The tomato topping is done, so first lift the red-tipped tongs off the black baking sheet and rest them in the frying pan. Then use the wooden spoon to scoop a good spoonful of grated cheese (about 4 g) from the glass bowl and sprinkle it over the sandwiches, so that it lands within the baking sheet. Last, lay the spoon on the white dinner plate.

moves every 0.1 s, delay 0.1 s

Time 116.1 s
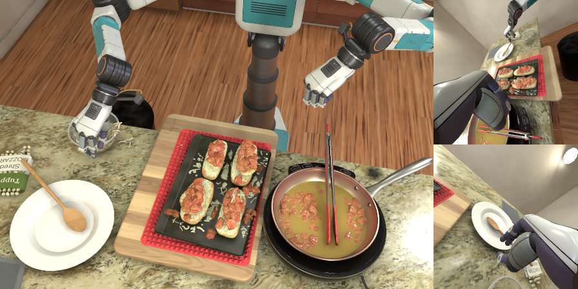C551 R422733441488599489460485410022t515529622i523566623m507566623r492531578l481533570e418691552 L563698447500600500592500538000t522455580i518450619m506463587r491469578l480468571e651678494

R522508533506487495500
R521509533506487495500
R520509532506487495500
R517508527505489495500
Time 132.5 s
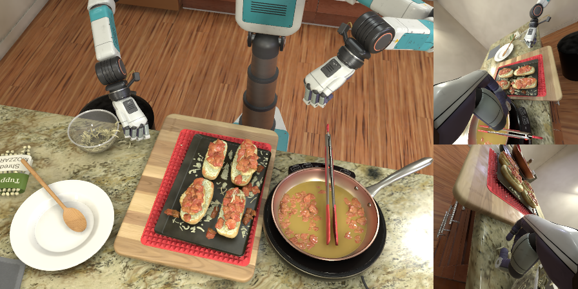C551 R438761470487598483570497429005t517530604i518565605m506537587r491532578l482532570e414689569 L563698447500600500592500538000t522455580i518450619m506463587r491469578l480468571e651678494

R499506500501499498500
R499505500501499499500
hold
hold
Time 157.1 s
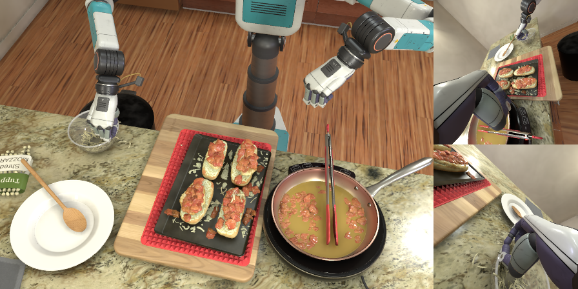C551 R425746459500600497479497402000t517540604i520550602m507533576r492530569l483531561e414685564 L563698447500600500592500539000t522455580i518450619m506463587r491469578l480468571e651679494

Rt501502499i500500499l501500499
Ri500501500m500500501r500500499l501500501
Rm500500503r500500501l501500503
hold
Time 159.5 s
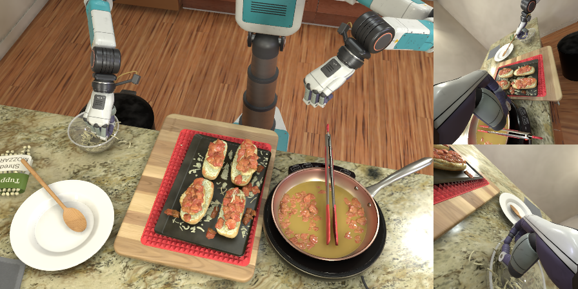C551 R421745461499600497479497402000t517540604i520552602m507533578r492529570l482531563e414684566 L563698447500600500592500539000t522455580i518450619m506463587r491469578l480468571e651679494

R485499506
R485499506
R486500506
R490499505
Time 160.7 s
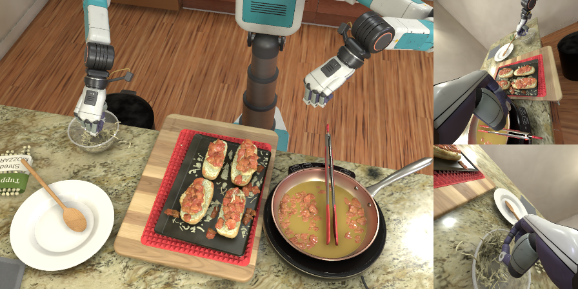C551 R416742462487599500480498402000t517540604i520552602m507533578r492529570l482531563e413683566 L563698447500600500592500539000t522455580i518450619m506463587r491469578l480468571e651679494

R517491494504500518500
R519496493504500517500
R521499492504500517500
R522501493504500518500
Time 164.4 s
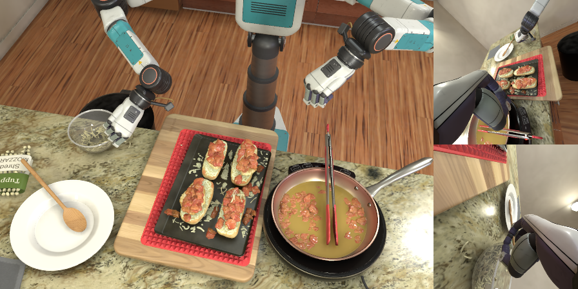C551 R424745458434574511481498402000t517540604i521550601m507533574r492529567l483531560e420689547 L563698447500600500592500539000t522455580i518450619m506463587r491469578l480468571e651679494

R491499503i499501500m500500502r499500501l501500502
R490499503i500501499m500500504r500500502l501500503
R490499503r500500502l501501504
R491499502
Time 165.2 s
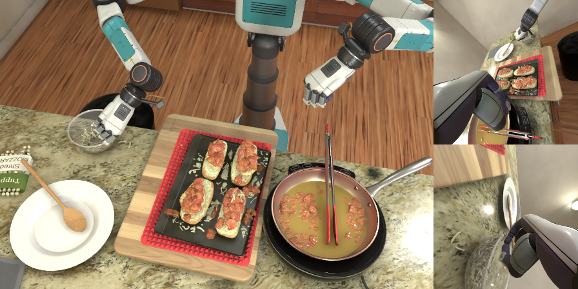C551 R418745459434574512481498402000t517540604i520552601m507533577r492529570l483531563e418689550 L563698447500600500592500539000t522455580i518450619m506463587r491469578l480468571e651679494

Rm500500501
R500499501 L500499501
R502500498
R503500497t501502498 L501500500
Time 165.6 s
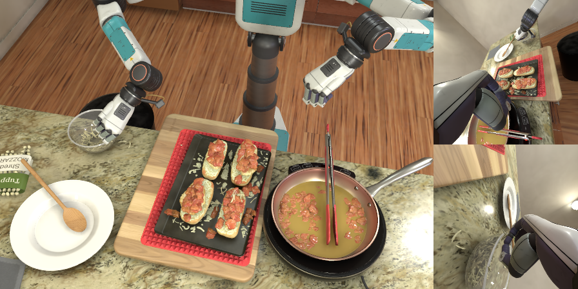C551 R418745460434574512481498402000t517540604i520551602m507533578r492529570l483531563e418689550 L563698447500600500592500538000t522455580i518450619m506463587r491469578l480468571e651679494

hold
hold
Ri500499499
R499500502
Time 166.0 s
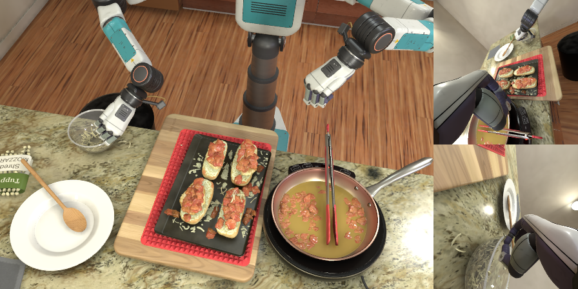C551 R419745459434574511481498402000t517540604i520551602m507533578r492529570l483531563e419689549 L563698447500600500592500539000t522455580i518450619m506463587r491469578l480468571e651679494

Ri500500499
Ri500497499
Rt501504498i501495498m500500499r499500498l501500500
Rm500500497r499500497l501500498 L500499500
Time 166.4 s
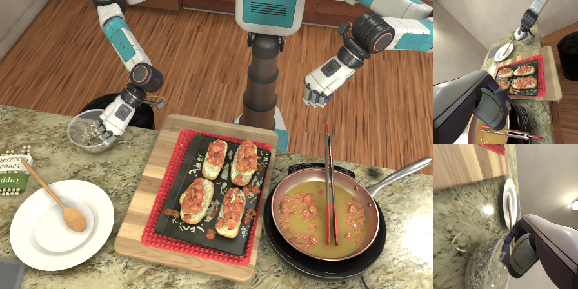C551 R419745459434574511481498402000t517540604i520551601m507533578r492529570l483531563e419689550 L563698447500600500592500539000t522455580i518450619m506463587r491469578l480468571e651679494

Rr500500496
Rm500500497l501500498
Rm500500497r500500497l501500498
Rr499500497
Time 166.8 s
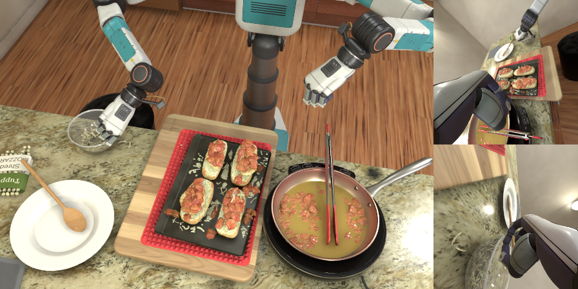C551 R419745459434574511481498402000t517540604i521550601m507533575r492529568l483531560e419689550 L563698447500600500592500539000t522455580i518450619m506463587r491469578l480468571e651679494

hold
Rr500500498
hold
hold
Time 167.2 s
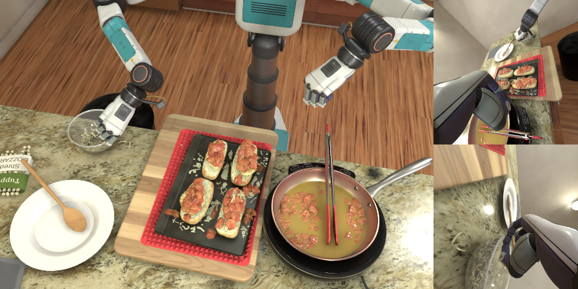C551 R419745459434574512481498402000t517540604i521550601m507533573r492529566l483531559e418689550 L563698447500600500592500538000t522455580i518450619m506463587r491469578l480468571e651679494

hold
hold
R500499500 L500500500
L499500499
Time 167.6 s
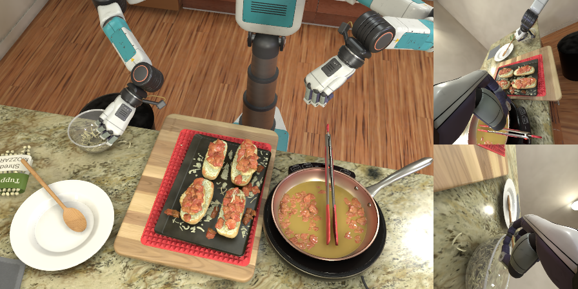C551 R419745459434574511481498402000t517540604i521550601m507533573r492529566l483531559e419689550 L563698448500600500592500539000t522455580i518450619m506463587r491469578l480468571e651679495

hold
hold
hold
R500500500t501502499i499501500m500500501r499500500l501500502
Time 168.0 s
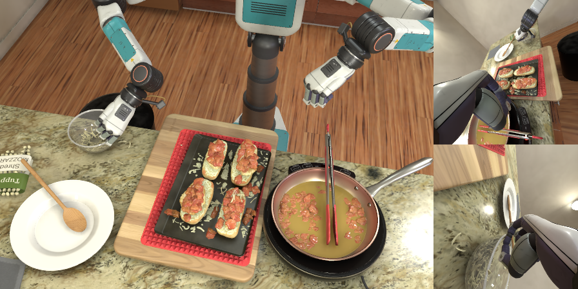C551 R419745459434574512481498402000t517540604i521550601m507533573r492529566l483531559e419689550 L563698447500600500592500538000t522455580i518450619m506463587r491469578l480468571e651679494

R501500500m500500504r499500502l501500504
Rt500502499m500500505r499501503l501500505
hold
R501494502r500500501
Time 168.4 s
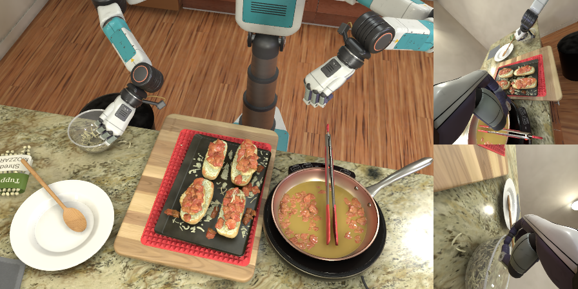C551 R419745459434574511481498402000t517540604i520551602m507533577r492530569l483530562e419689549 L563698447500600500592500538000t522455580i518450619m506463587r491469578l480468571e651679494

R502486505
R508486510
R517492515e498495504
R522498518e498497504
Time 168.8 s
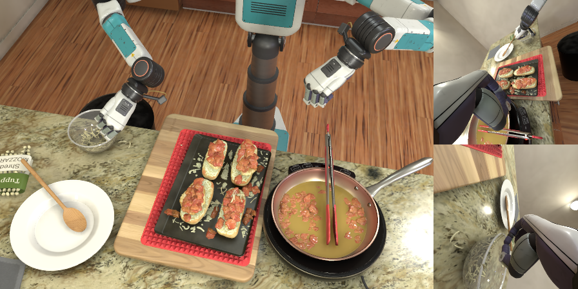C551 R422741462434574511481498402000t517540604i520551602m507533578r492529571l483530563e418687552 L563698447500600500592500539000t522455580i518450619m506463587r491469578l480468571e651679494

R523501518t501503498e499501503
R517507516e500504502
R507513510e501504500
R500513506t501502499
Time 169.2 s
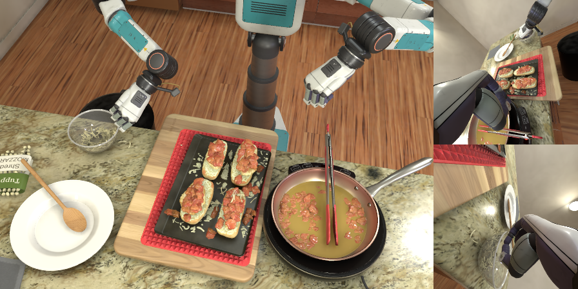C551 R430742469434574511481498402000t517540604i520551602m507533578r492529571l483530563e417688553 L563698447500600500592500539000t522455580i518450619m506463587r491469578l480468571e651679494

R497509505
R495505504 L500499501
R493501501t500502499
R493498500
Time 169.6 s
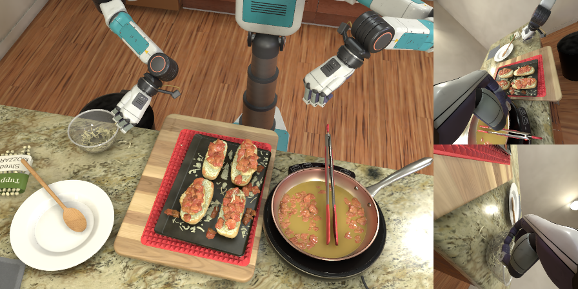C551 R428746471434574511481498402000t517540604i520551602m507533578r492529571l483530563e417688555 L563698447500600500592500539000t522455580i518450619m506463587r491469578l480468571e651679494

R494496501
R492497502i500496499
R490498502t501504498i501495498m500500499r500500498l501501500
R487499503m500500497r500500497l501501498
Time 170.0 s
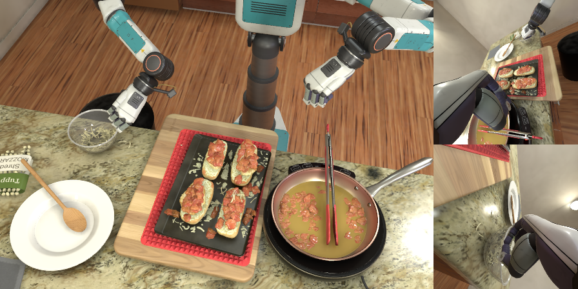C551 R425745471434574511481498402000t517540604i520551602m507533578r492529571l483530563e416687557 L563698447500600500592500539000t522455580i518450619m506463587r491469578l480468571e651679494

R486500503i500496497r500500496l501500498
R487500503i499498498m500500497r500500496l501500498
R488499502m500500497r499500496
R492499502t501502499i498502500m500500499r499500498l501500500
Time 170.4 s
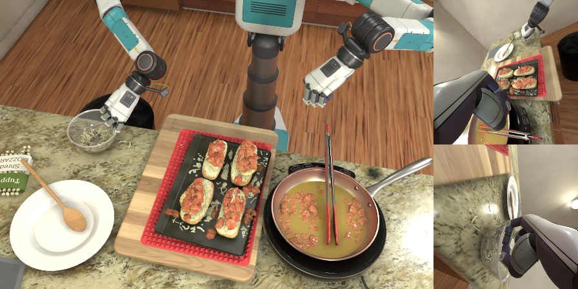C551 R419745472434574512481498402000t517540604i522549601m507533575r492529568l483531560e415686560 L563698447500600500592500539000t522455580i518450619m506463587r491469578l480468571e651679494

Rm500500503r499500501l500500503
Rr500500502
Rm500500503
Rl501501502
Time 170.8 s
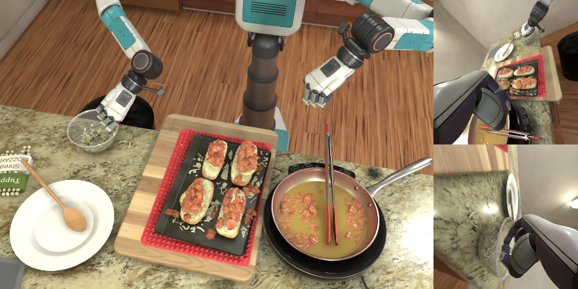C551 R418745473434574512481498402000t517541604i521552602m507533578r492530570l483531563e415686561 L563698447500600500592500539000t522455580i518450619m506463587r491469578l480468571e651679494

Rt501503499m500501501
hold
R499500501r499500500
hold
Rt500501498
Rr500500499l501500501
Rt500501499
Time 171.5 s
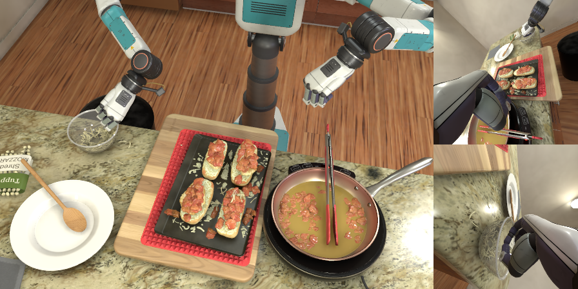C551 R417745473434574512481498402000t517541604i521552602m507534578r492530570l482531563e415686561 L563698447500600500592500538000t522455580i518450619m506463587r491469578l480468571e651679494

R501497500500500499500
R503488497499500496500t501500500i499502501m499500503r500500502l501501502 L501499501
R505481490498501492500t501495501i499508502m499501506r500500504l500500504
R509482482497503489500t500493500i499511503m499502508r499502507l500500505 L499500499
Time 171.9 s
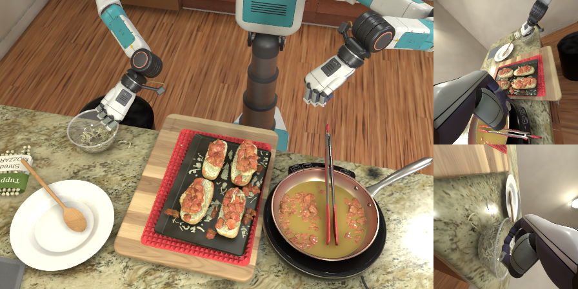C551 R419742472438577511481498402000t517540604i520553602m507534579r492530572l483531564e415685561 L563698448500600500592500539000t522455580i518450619m506463587r491469578l480468571e651679495

R513487475496506486500t500493500i498509502r499502504l500500505
R515493470495508485500r500501503
R516499469495508486500l500501502
R517502469495508486500l500501502e510503473
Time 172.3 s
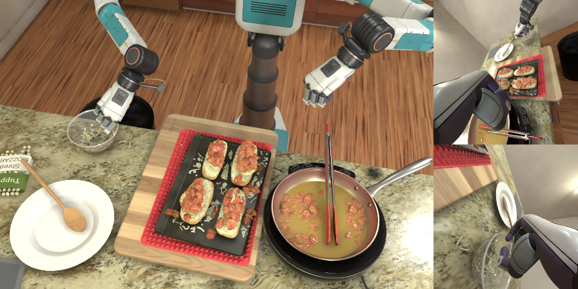C551 R425738460456589511471497404002t518533604i518563604m506536586r491531578l482531569e417686551 L563698447500600500592500538000t522455580i518450619m506463587r491469578l480468571e651679494

R516504470495508487500
R512512476496507490500l500501501
R507521483497505492500
R502523492
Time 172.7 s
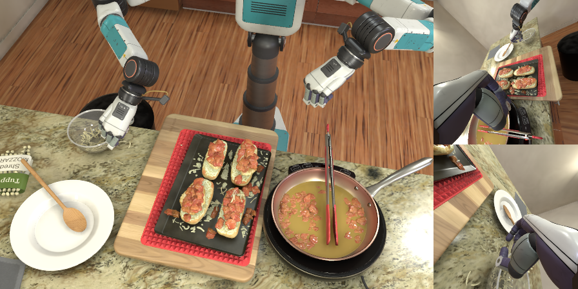C551 R432742448474596509459498409002t518532604i518563604m506536586r492531578l482532570e422689542 L563698447500600500592500539000t522455580i518450619m506463587r491469578l480468571e651679494

R499524499499500499500
R497524501
R497523501
R497521501
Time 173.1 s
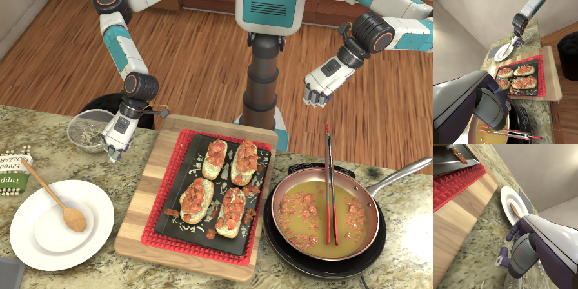C551 R431753446477597508458498409002t518532604i518563604m506536586r492531578l482532570e423693542 L563698447500600500592500539000t522455580i518450619m506463587r491469578l480468571e651679494

R498517501
R499509501
hold
hold
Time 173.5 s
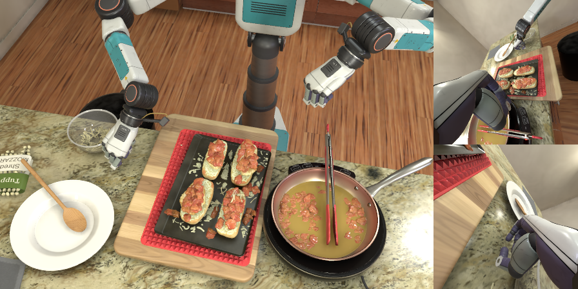C551 R430759447477597508458498409002t518532604i518563604m506536586r492531578l482532570e424695542 L563698447500600500592500539000t522455580i518450619m506463587r491469578l480468571e651679494

R500500501
R498503501e499498501
R497506502e500499499
R497506503
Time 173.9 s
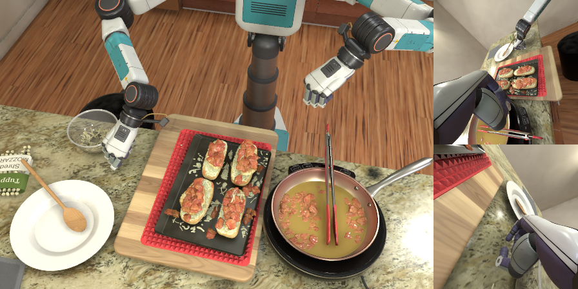C551 R430761447477597508458498409002t518532604i518563604m506536586r492531578l482532570e424695542 L563698447500600500592500538000t522455580i518450619m506463587r491469578l480468571e651679494

R497506502
R499506499
R500505499
R500503500
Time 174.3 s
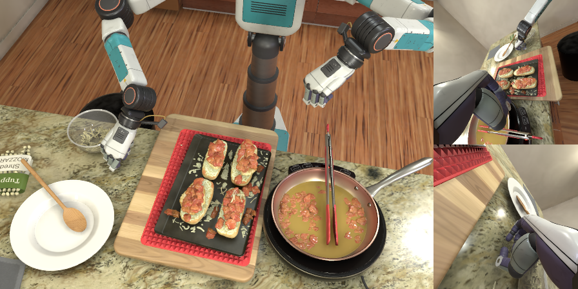C551 R429763447477597508458498409002t518532604i518563604m506536586r492531578l482532570e424696542 L563698447500600500592500539000t522455580i518450619m506463587r491469578l480468571e651679494

R500501501
Ri500501501
R500501502
hold
Rt500501500i500499500
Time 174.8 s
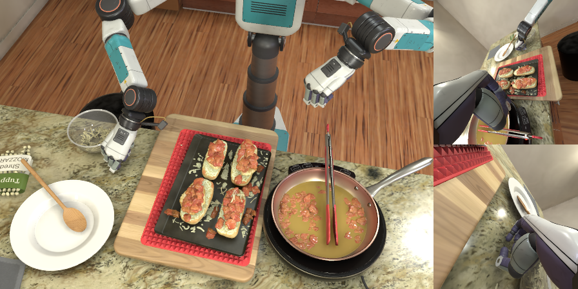C551 R429763447477597508458497409002t518532604i518563604m506536586r492531578l482532570e424696542 L563698447500600500592500539000t522455580i518450619m506463587r491469578l480468571e651679494

R499501501t500505500i501496499
hold
Ri500496500
Ri500496500
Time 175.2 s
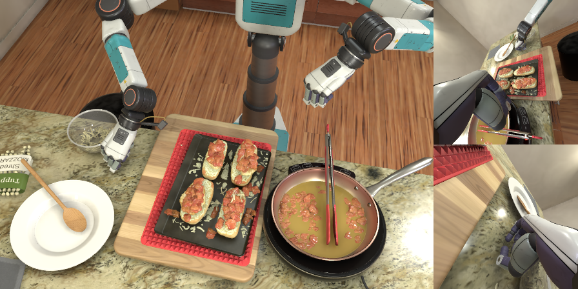C551 R429764447477597508458497409000t518536604i519560603m506536586r492531578l482532570e424696542 L563698447500600500592500539000t522455580i518450619m506463587r491469578l480468571e651679494

R500501501t500501500i500496500
Rt500502500i501496499
Rt500503500i501496499
Ri501496499
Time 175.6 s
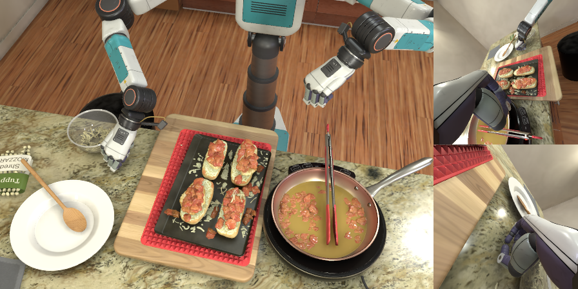C551 R429764447477597508458497409000t518539604i520556603m506536586r492531578l482532570e424696542 L563698447500600500592500539000t522455580i518450619m506463587r491469578l480468571e651679494

Rt500503501
Ri500496499
Rt500502501i500496499
R499501500t500502500
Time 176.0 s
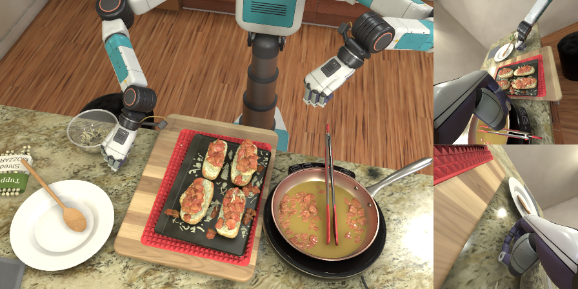C551 R429764448477597508458498409000t517541604i520553603m506536586r492531578l482532570e424696542 L563698447500600500592500539000t522455580i518450619m506463587r491469578l480468571e651679494

Rt500503500
hold
R499499500
R500497501 L500499501
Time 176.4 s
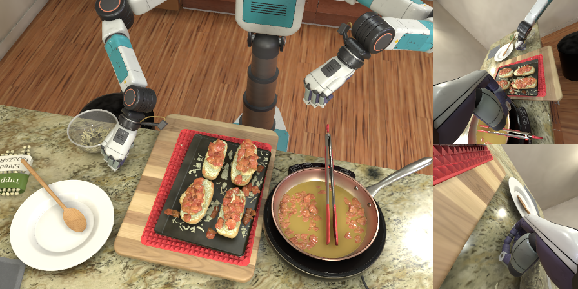C551 R429764447477597508459498409000t517542604i520552603m506536586r492531578l482532570e424696542 L563698447500600500592500539000t522455580i518450619m506463587r491469578l480468571e651679495

R500494500
R500492499t501503499
R500490500
R500489501i500499499
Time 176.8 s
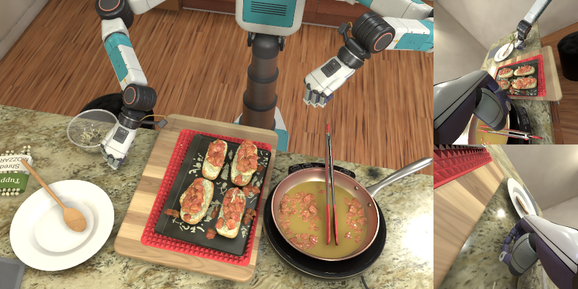C551 R429761447477597508458498409000t516541605i520552603m506536586r492531578l482532570e423695542 L563698447500600500592500539000t522455580i518450619m506463587r491469578l480468571e651679494

R500488500t501500498i500500499
R501489500t502502497i501497498m500500498r500499497l501500498
R501493500t501501497i500498498m500499496r500499496l501499496
Ri500498499m501498496r500499496
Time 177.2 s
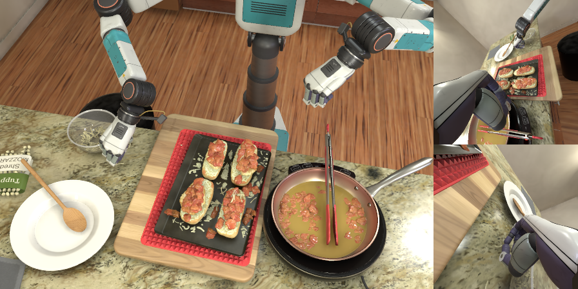C551 R429757447477597508458497409000t517541604i520552602m506536585r492531577l482532569e423694543 L563698447500600500592500538000t522455580i518450619m506463587r491469578l480468571e651679494

Ri500499499m501498496r500499496l501499497
Rm500499496r500499496l501500498
Rt501502499l501500498
R501500500500496501500t501500500i500502501m499500500r500500499l500500501
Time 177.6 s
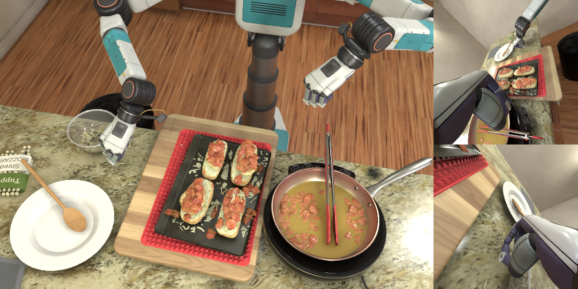C551 R429757447477597508458498409000t517540604i520551602m507534580r492530572l483531564e423694543 L563698447500600500592500538000t522455580i518450619m506463587r491469578l480468571e651679494

R500501499500491502500t501495501i499508502m500501503r499501503l500500504
R500501499501490502500t500493500i498511503r499502505l500501506
R500500499501490503500t500493500i498510502m500501503r500501503
R500500498501490503500m500501503r500501503
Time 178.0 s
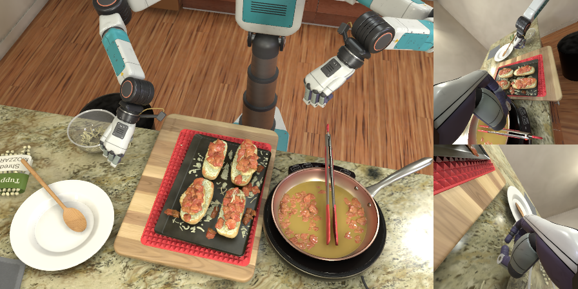C551 R429757447472596505472497404000t518534604i518561604m506535583r491531577l482532569e422693544 L563698447500600500592500539000t522455580i518450619m506463587r491469578l480468571e651679494

R500501499501490502500m500501503r500500501l500501502
R500501499500490502500m500501503
R500501499500491503500
R499504500500494502500
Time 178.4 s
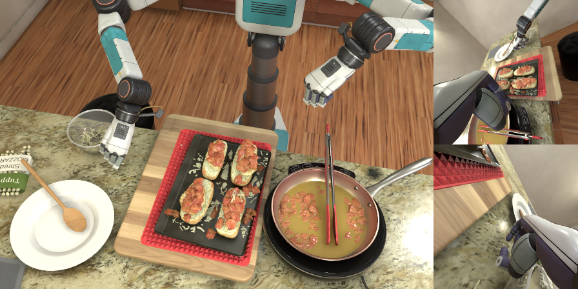C551 R429758446468595502487497401003t518532604i518564604m506536586r491531578l482532570e421693545 L563698447500600500592500539000t522455580i518450619m506463587r491469578l480468571e651679494

R498507501e500499499
R498508501
R499506501
R500506501
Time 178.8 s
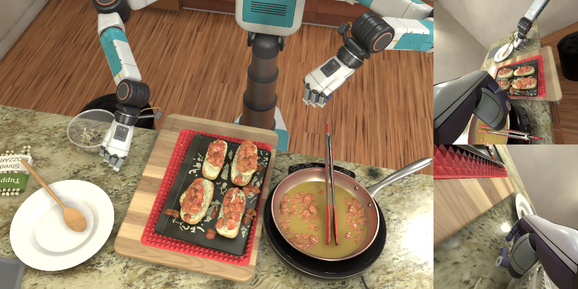C551 R428761446467594501489497401003t518532604i518564605m506536586r491531578l482532570e421693546 L563698448500600500592500538000t522455580i518450619m506463587r491469578l480468571e651679494

R500506500
R500505499500499498500
R499504498500498497500
R499502496500496495500
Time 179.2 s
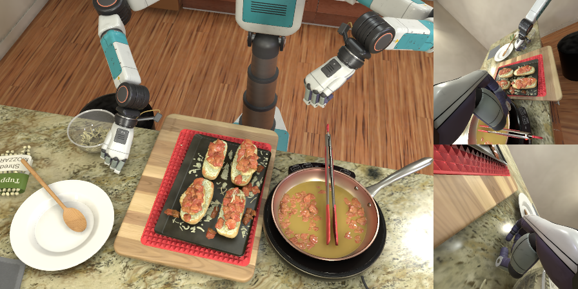C551 R428763446470595501490498401002t518532604i518563604m506536586r491531578l482532570e422694545 L563698447500600500592500539000t522455580i518450619m506463587r491469578l480468571e651679494

R501500495500494492500
R500500494500493491500i500501501 L499500500
R500500494500493492500
R501501494500493492500
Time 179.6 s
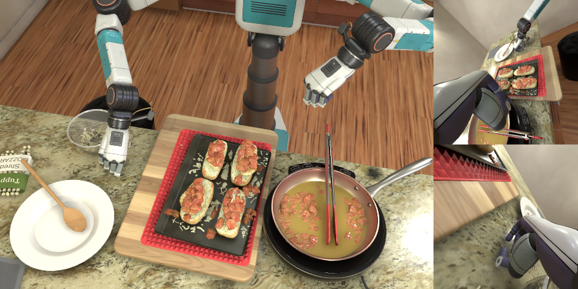C551 R428764443481598498500498400002t518532604i518563604m506536586r491531578l482532570e421693545 L563698447500600500592500539000t522455580i518450619m506463587r491469578l480468571e651679494

R501501493500493491500
R501501493500494492500
R501500494500495493500i499502502
R501500497500497496500
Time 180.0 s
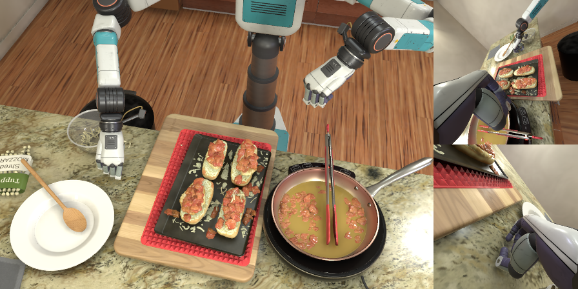C551 R429764440494600497509498400002t518532604i518563604m506536586r491531578l482532570e422693543 L563698447500600500592500539000t522455580i518450619m506463587r491469578l480468571e651679494

R500500499
hold
R500501500500500500500
Ri499502501
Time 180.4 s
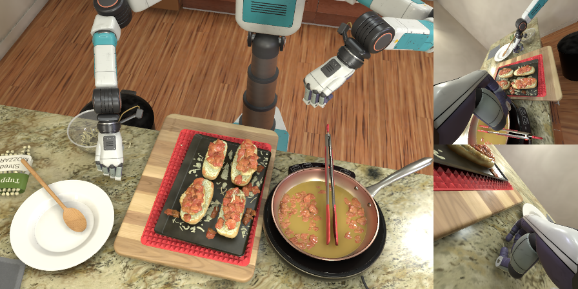C551 R429764439495600497510497401002t518532604i518563605m506536586r491531578l482532570e423693543 L563698447500600500592500539000t522455580i518450619m506463587r491469578l480468571e651679494

hold
Ri499503501
hold
hold
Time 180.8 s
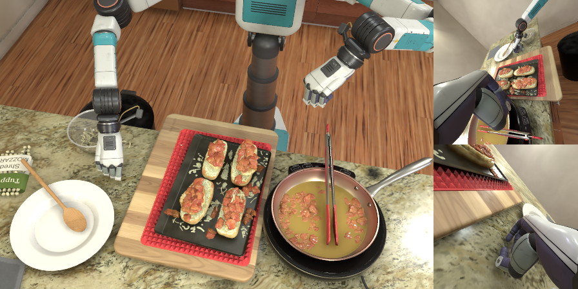C551 R429764439495600497510497401002t518532604i518563604m506536586r491531578l482532570e423693543 L563698447500600500592500539000t522455580i518450619m506463587r491469578l480468571e651679494

R499500503500507500500i499503502
R499499505500514500500
R498499505500516500500
R498499503500516500500
